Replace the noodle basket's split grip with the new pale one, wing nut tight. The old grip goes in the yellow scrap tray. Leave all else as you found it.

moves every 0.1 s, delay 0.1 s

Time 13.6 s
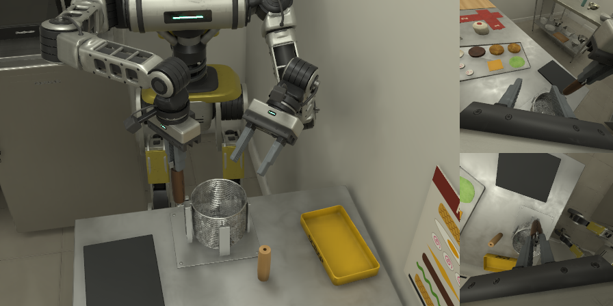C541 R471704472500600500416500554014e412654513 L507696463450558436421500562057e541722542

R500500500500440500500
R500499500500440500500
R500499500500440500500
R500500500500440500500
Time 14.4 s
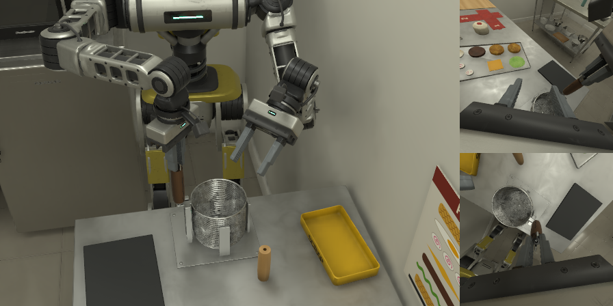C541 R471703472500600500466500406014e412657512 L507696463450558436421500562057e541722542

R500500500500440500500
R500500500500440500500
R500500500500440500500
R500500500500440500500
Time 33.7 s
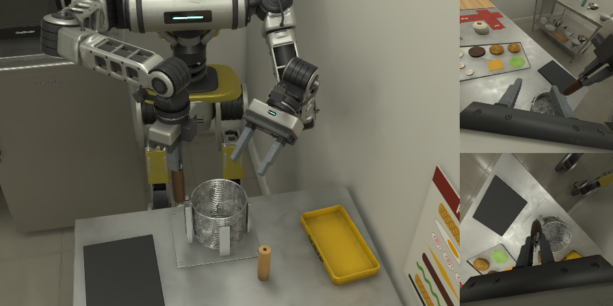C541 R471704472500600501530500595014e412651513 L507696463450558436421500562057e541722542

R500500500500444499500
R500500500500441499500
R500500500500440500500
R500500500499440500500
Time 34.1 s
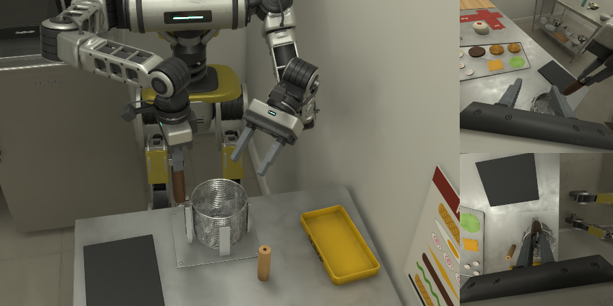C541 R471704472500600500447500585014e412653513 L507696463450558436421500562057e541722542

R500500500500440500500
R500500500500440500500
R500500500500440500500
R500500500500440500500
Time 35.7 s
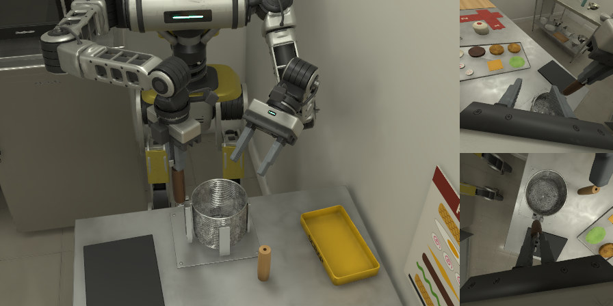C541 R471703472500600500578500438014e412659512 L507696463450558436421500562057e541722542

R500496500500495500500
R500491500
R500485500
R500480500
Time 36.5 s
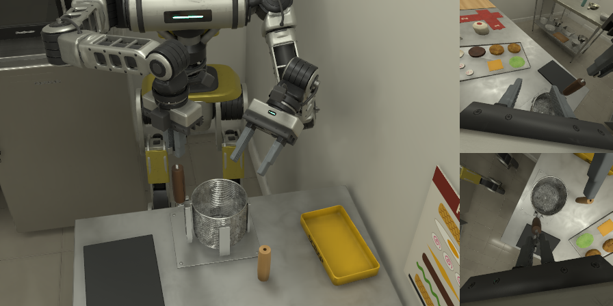C541 R471694472500600500581500441014e413654512 L507696463450558436421500562057e541722542

hold
hold
hold
R498499491497500499500
R494498480492501498500 L498501501500501500500
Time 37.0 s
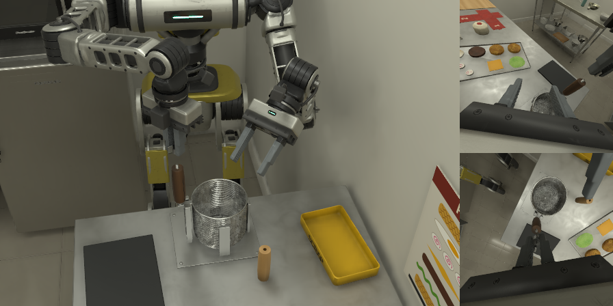C541 R471693471500600499581499442014e413654512 L507696463450558436421500562057e541722542

R490497469488501497500 L489504503501504499500
R489497462485501496500 L477508507502508498500
R487496458483502495500 L463512512503512497500
R487495458482502495500 L454515516503515497500
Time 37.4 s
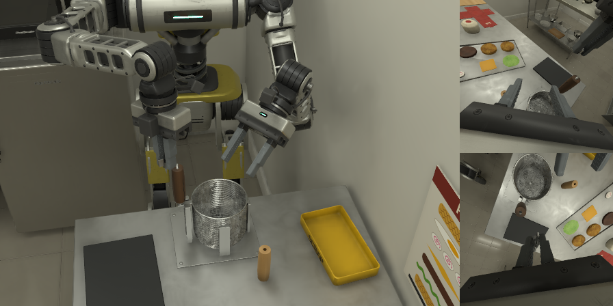C541 R467692455506597478579482442014e409654513 L498699466444561443429500570057e538722542

R487495459481501495500 L451514519503515497500
R488495460481501494500 L454511520503514497500
R488494460482501494500 L465507516502510498500
R487494460482501495500 L477504511501506499500
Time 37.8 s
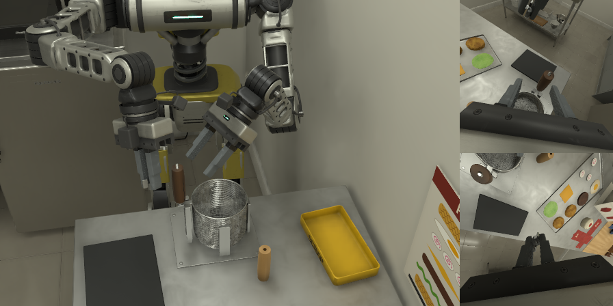C541 R461689438513587453576460448014e403656513 L478704474437565458444500583057e530723541

R488495462483501495500 L489502506501503500500
R489495466484501495500
R492496473488501496500
R494497482492501497500
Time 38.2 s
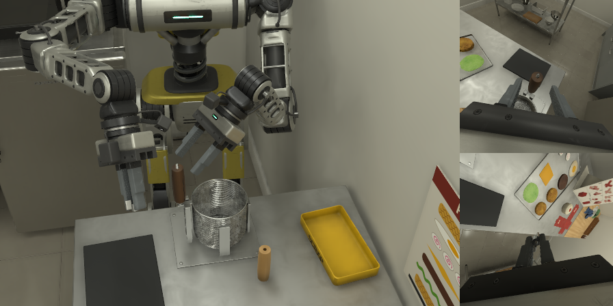C541 R457687423518574435572445458014e401659513 L476705475436566460446499584057e529723541

R498498492
R499499498498500500500
R500500500499500500500
hold
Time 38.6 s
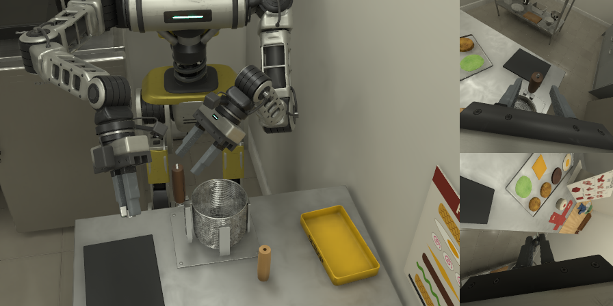C541 R456687421519570432571442460014e400660513 L476705475436566460446499584057e529723541

hold
hold
L494509496500500500497
L488519492
L483527489499500500495
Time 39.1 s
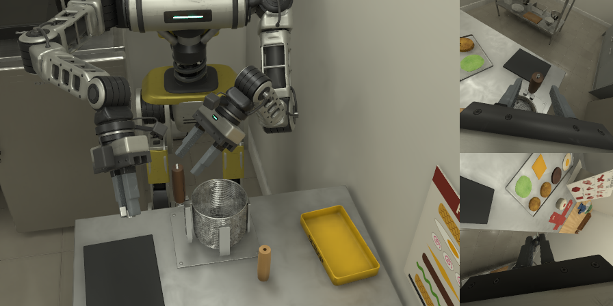C541 R456687421519571432571442460014e400660513 L474707474436566460446499584054e528724542

L482529489499500500492
L484525491
L489518493
L494509496
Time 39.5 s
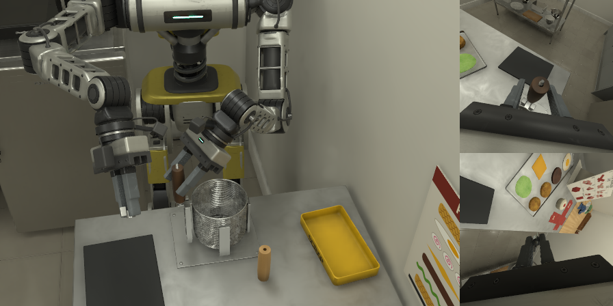C541 R456687421519571432571442460014e400660513 L467719470436566460446500584046e525726545

hold
hold
L500500500500500500460
L500500500500500500460
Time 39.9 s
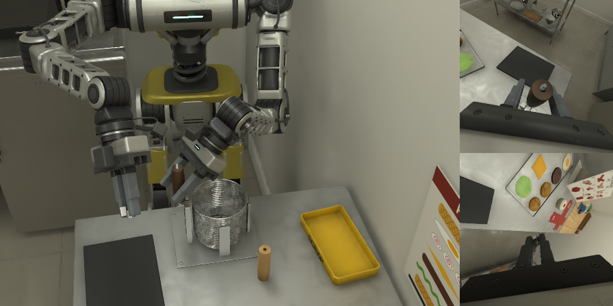C541 R456687421519571432571442460014e400660513 L466720469436565459446500584044e524726545

L500500500500500500472
hold
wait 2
L500489500
L500477500
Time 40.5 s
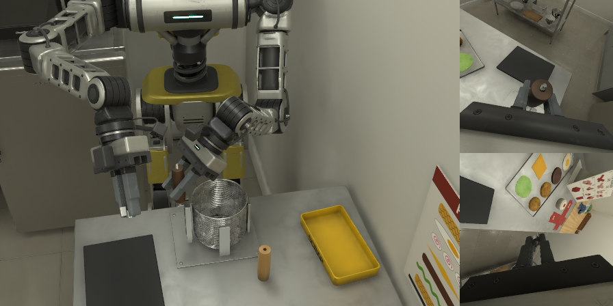C541 R456687421519571432571442460014e400660513 L466720469436566460446500584026e524726544

L500464500
L500457500e499479479
L500455500
L500458500
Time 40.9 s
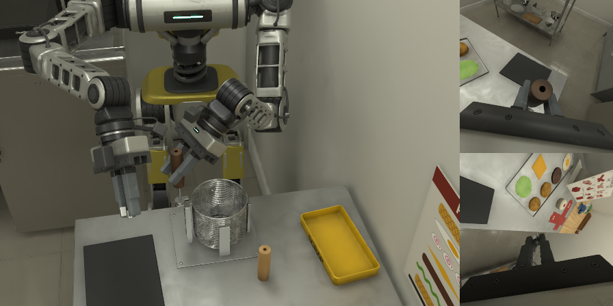C541 R456687421519571432571442460014e400660513 L466704469436565459446500584026e523717536

L500466500
L500477500
L500489500
hold
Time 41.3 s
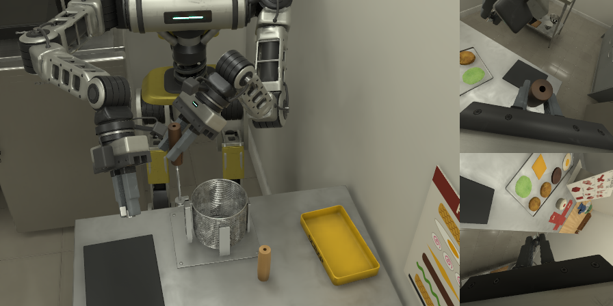C541 R456687421519571432571442460014e400660513 L466691469436566459446500584026e522711532

hold
L510504499500497499500
L521508498501492499500
L533513496502487498500
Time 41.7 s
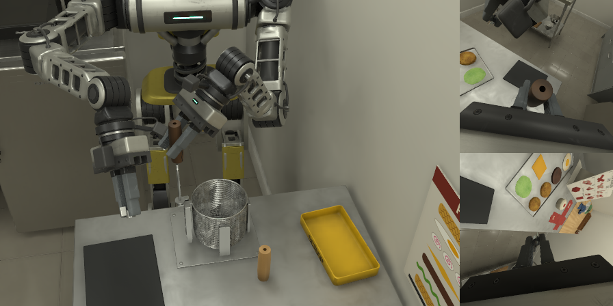C541 R456687421519571432571442460014e400660513 L469692469438566457443500582026e524713533

L541517496503484498500
L546520496503482498500
L548521496502482497500
L548522497502481497500e512518517
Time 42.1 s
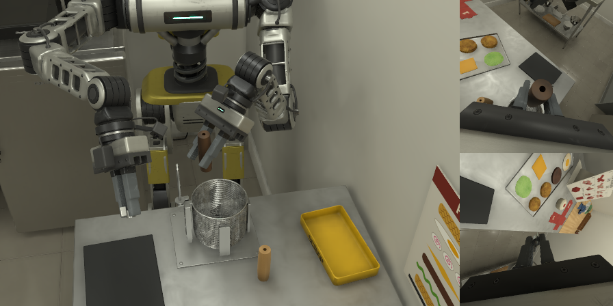C541 R456687421519571432571442460014e400660513 L487699467452569446425499566026e531719538

L549524498502481498500e505520519
L550526499501481499500e504521521
L550527499500481499500e502521523
L549528500500481499500e493520524
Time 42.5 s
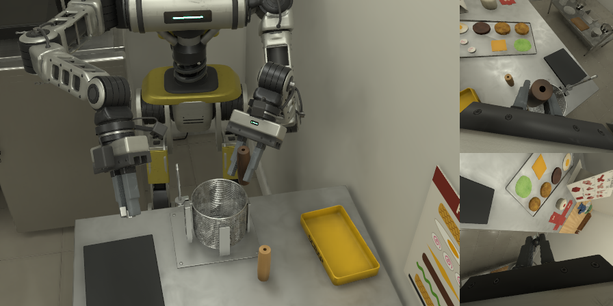C541 R456687421519571432571442460014e400660513 L509710467470571437410500543026e533728547

L549529501499482499500e483519524
L548530501498482499500e476517523
L548530500498482500500e472513520
L548531501498482500500e472509517
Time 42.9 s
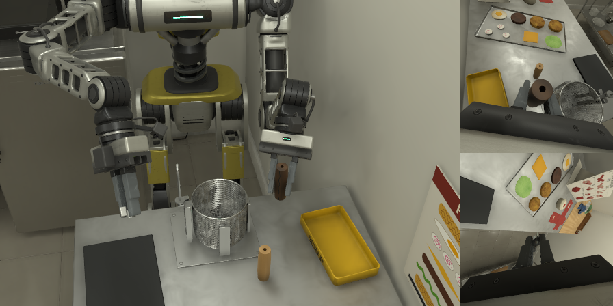C541 R456687421519571432571442460014e400660513 L530722467489570430401501517026e524735557

L548532501497482499500e484508517
L545530501497483499500e496509517
L541527501497485500500e502507515
L532521501497489500500e502505511
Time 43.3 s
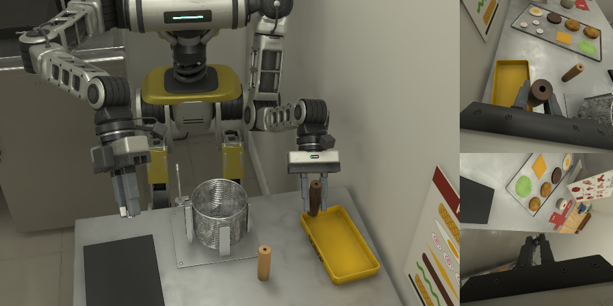C541 R456687421519571432571442460014e400660513 L550735468507567426400501491026e521739563

L521514501498492500500e501503507
L510507500
hold
hold
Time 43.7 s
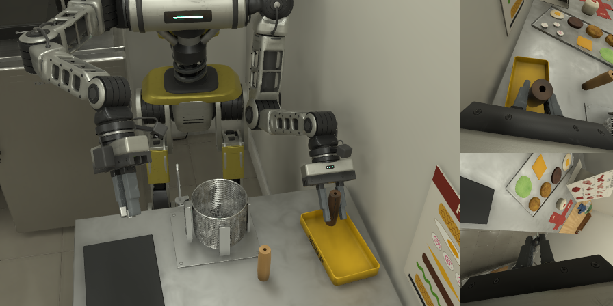C541 R456687421519571432571442460014e400660513 L558741468514566426402500481026e521740565

hold
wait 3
L499499500
hold
hold
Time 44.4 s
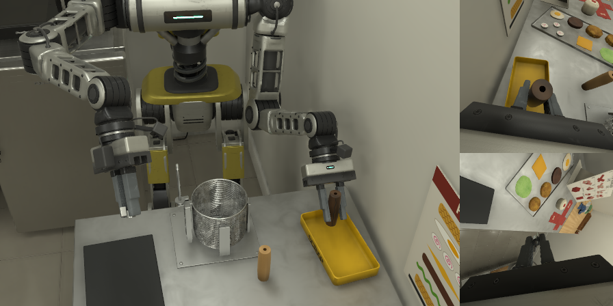C541 R456687421519571432571442460014e400660513 L558741468514566426402500482026e521740565

hold
L500510500
L500519500
L500523500
L500521501
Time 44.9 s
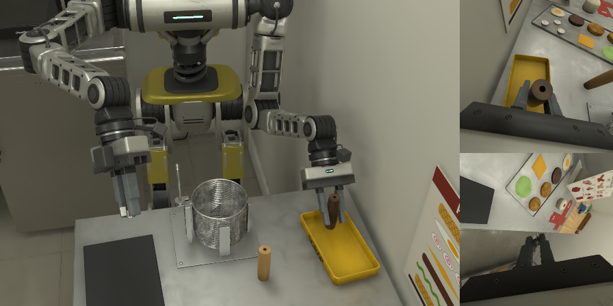C541 R456687421519571432571442460014e400660513 L558746468514566426402500482026e520740567

L500517501
L500511500500500500524
L500506500
L500502500
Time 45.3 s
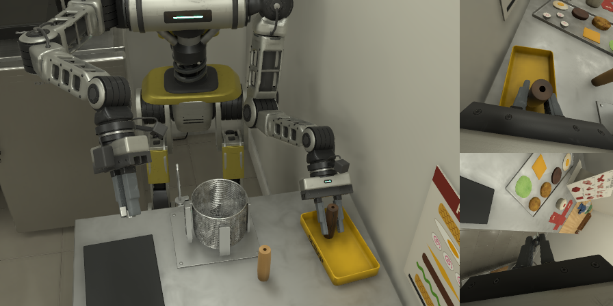C541 R456687421519571432571442460014e400660513 L558752468514566426402500482050e519741569

hold
hold
hold
L499492506e502502504
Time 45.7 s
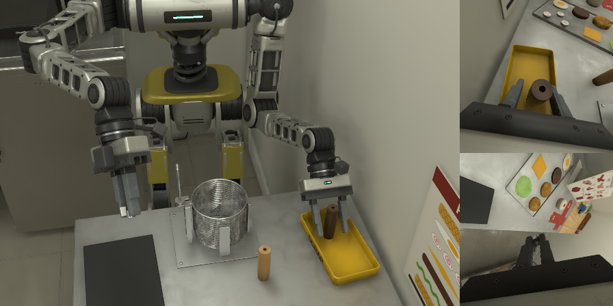C541 R456687421519571432571442460014e400660513 L558752468514566426402500482050e519741569

L498483513e506504508
L496474519e504504508
L492468522500501500500e500502505
L481470516500506500500
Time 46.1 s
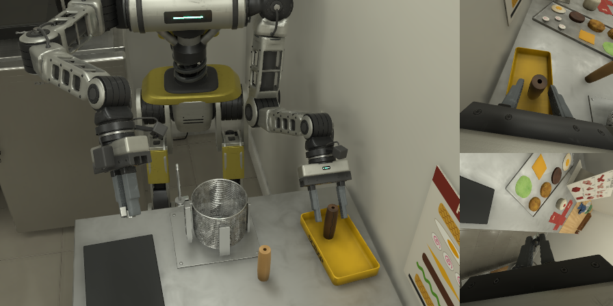C541 R456687421519571432571442460014e400660513 L556742476514565426402501482050e521743572

L471476506501512501503
L465483496502515501500
L465488488501517500505
L467492483501518500500e506494485
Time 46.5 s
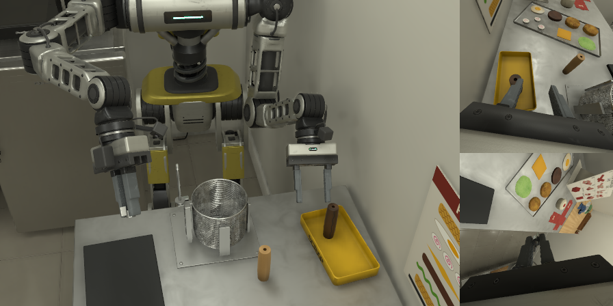C541 R456687421519571432571442460014e400660513 L542734475498567425400500503058e520741568

L471493480500517500506e509493482
L474495477500517501500
L476497475499518501503
L478498473498518501500
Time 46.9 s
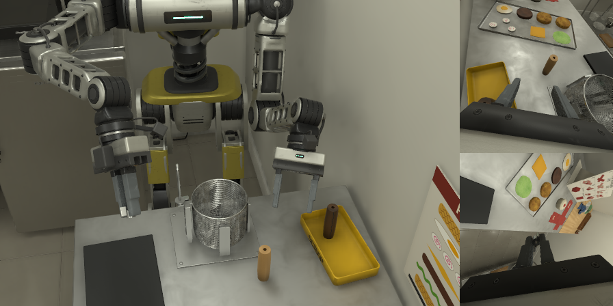C541 R456687421519571432571442460014e400660513 L530732465478567429404500529067e524737560

L480500473498517501500
L482500474498516501500
L484500477498514501500
L488500483498510501500
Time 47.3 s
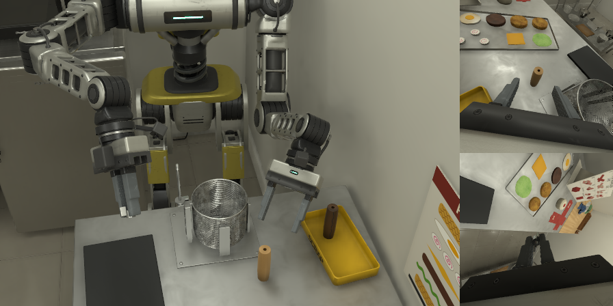C541 R456687421519571432571442460014e400660513 L522732454461564434414500551067e527732550

L493501489498507501500
L497500494
hold
hold
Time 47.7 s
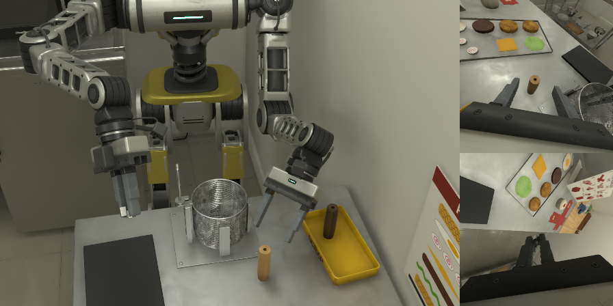C541 R456687421519571432571442460014e400660513 L520732451456563436417500556067e528730548

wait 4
L500501500
hold
hold
hold
L498508496500501500497
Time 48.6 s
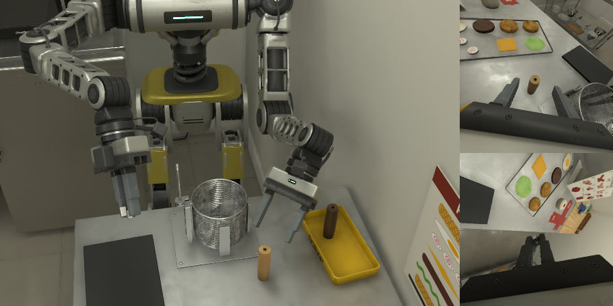C541 R456687421519571432571442460014e400660513 L520732451456563436417500556067e528730548

L495516492
L492524488500500500491
L491530485500499499485
L490532484
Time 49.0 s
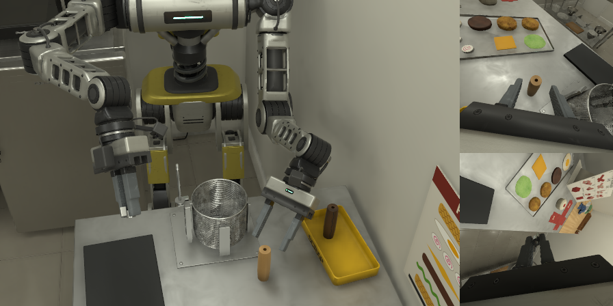C541 R456687421519571432571442460014e400660513 L518740447456563436417500557049e526729548

L491529485500500500497
L493523488
L495515492
L497507496
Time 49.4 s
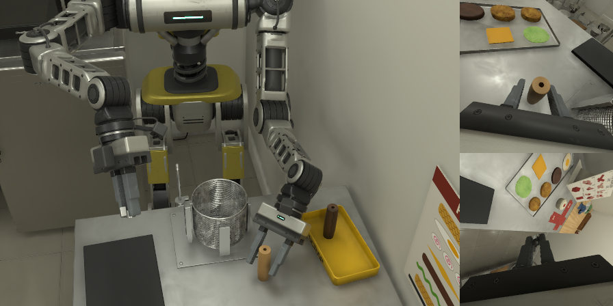C541 R456687421519571432571442460014e400660513 L515752441456564436417500556046e525728546

L499502499
hold
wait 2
L500500500500500500460
L500500500500500500460
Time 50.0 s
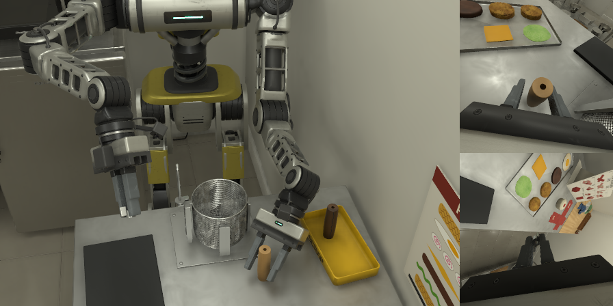C541 R456687421519571432571442460014e400660513 L514753440456563436417500556046e525727545

L500500500500500500460
L500500500500500500490
L500496500500500500490
L500489500500500500490
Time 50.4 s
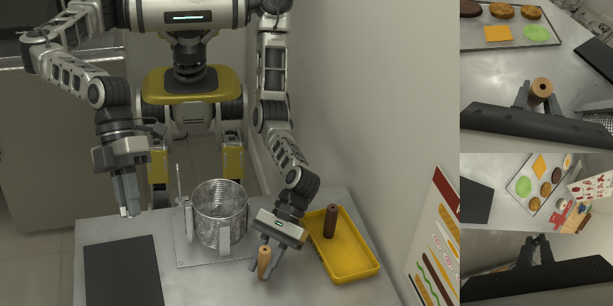C541 R456687421519571432571442460014e400660513 L514753440456563436417500556026e525727545

L500481500
L500475500e503497497
L500476500
L501482500
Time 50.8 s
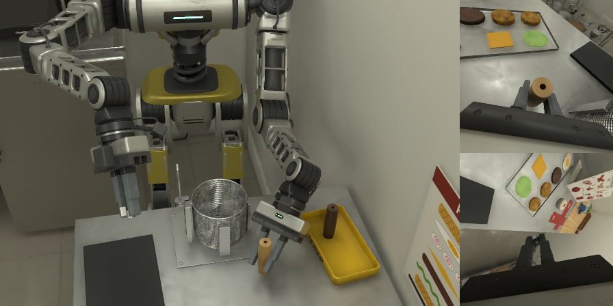C541 R456687421519571432571442460014e400660513 L514744440457563436417500556026e526726544

L501490500
L500496500
L500499500
hold
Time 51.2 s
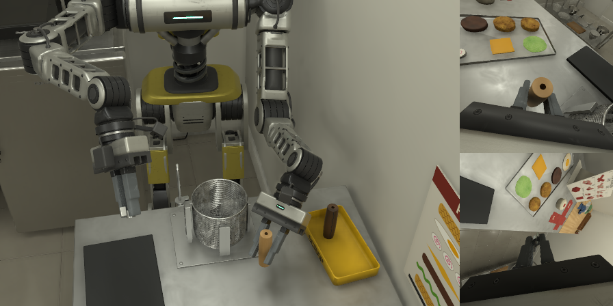C541 R456687421519571432571442460014e400660513 L514740440456563436417500556026e526726543

hold
L496491503500502500500
L491480506500503500500
L484468510500505500500
L479461513500506500500
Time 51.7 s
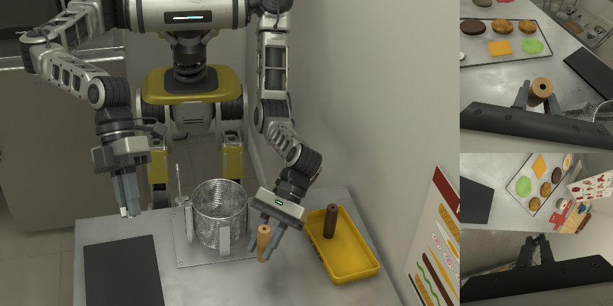C541 R456687421519571432571442460014e400660513 L512735442455563437419500559026e524725543

L476457515500507500500
L474456516501507500500
L472457516501508500500
L471458517500508500500
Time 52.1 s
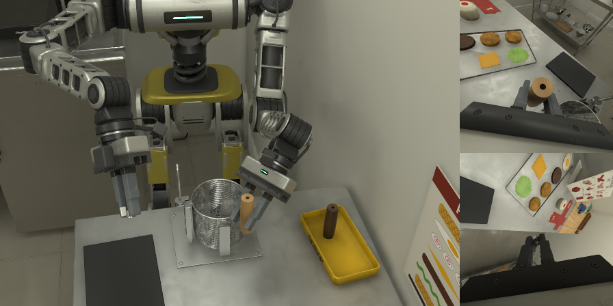C541 R456687421519571432571442460014e400660513 L501716448449564443425500567026e520720539

L469461519500508500500e490487491
L466464520500507500500e490488493
L462469522500508501500e495490494
L460473524500509501500e499493495
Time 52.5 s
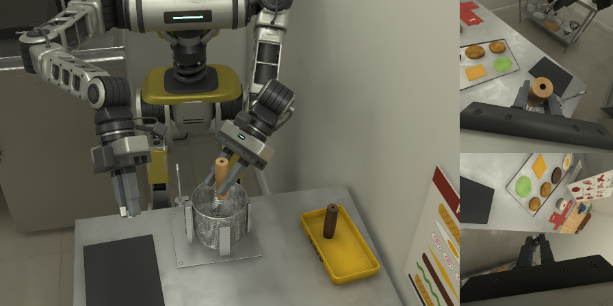C541 R456687421519571432571442460014e400660513 L487699457443564448433500575026e516715535

L461480524500508500500e499495496
L463486523500508500500e498496498
L471491518500506501500e500497498
L481495512500504501500e500499499
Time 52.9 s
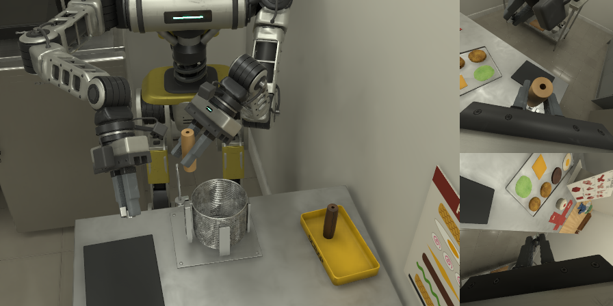C541 R456687421519571432571442460014e400660513 L470692467437564456443501582026e516713534

L491498506
hold
L499500500
hold
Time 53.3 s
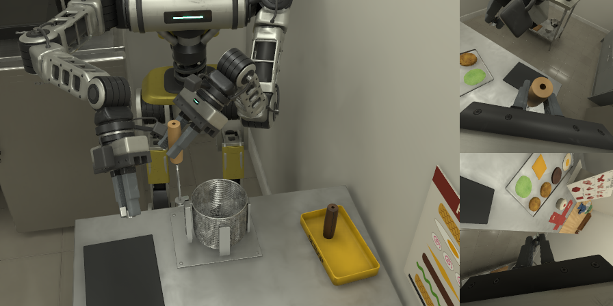C541 R456687421519571432571442460014e400660513 L466691469435563457445500583026e516713534

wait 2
L501501500
L501502500
L501504500
L500505500
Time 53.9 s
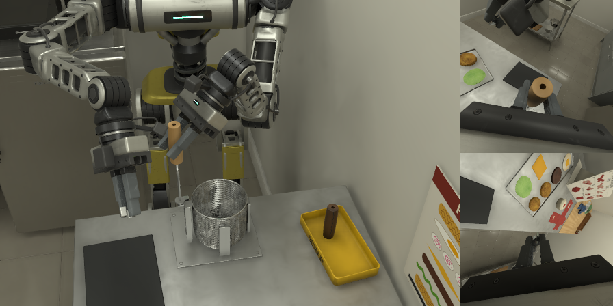C541 R456687421519571432571442460014e400660513 L467692469435563457445500583026e516714534

L500506500
L500506500
L500505500
L500505500
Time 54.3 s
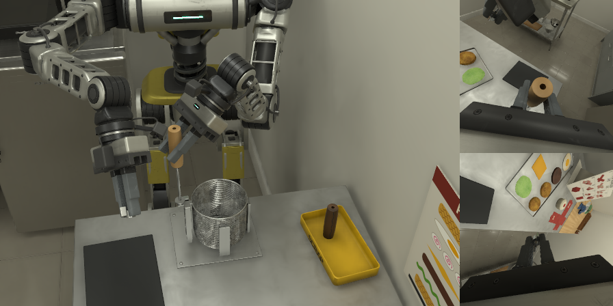C541 R456687421519571432571442460014e400660513 L466694469435563457445500583026e516715536

L500506500
L500505500
hold
hold
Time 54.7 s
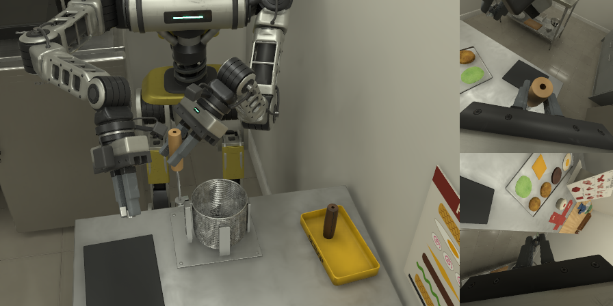C541 R456687421519571432571442460014e400660513 L466696469435563457445500583026e516717536

L500501500
L500510500
L500521500
L500531500
L500536500
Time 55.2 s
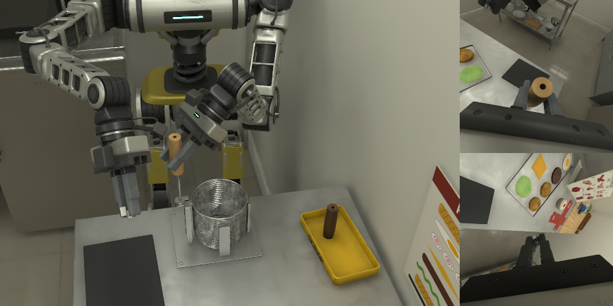C541 R456687421519571432571442460014e400660513 L466702469435563457445500583026e517721540

L500536500
L500532500500500499500
L500524500
L501516500500500500524
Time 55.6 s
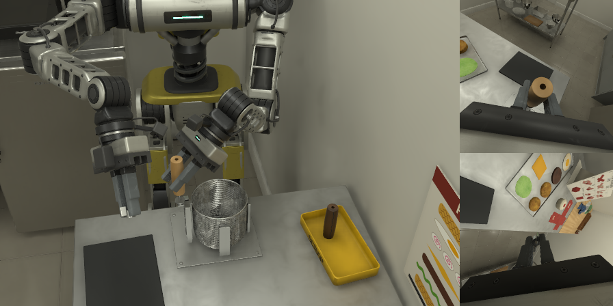C541 R456687421519571432571442460014e400660513 L466717469436564457445500583026e517728546

L501508500
hold
hold
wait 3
R502500503501497502500 L505492504500500500503
